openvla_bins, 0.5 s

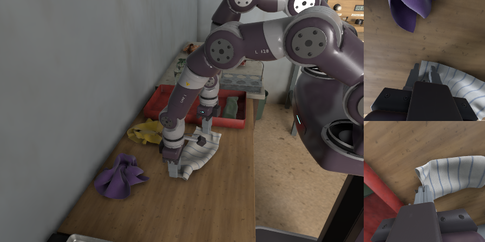R 98 34 1008, 1 84 54, -50 48 -73, 4. L -24 167 873, 2 82 57, 25 -56 79, 28. Base. Camera 1419, -2 -84 -55

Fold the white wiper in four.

128 128 128 128 128 128 17 128 130 130 128 128 128 77 128 128 128
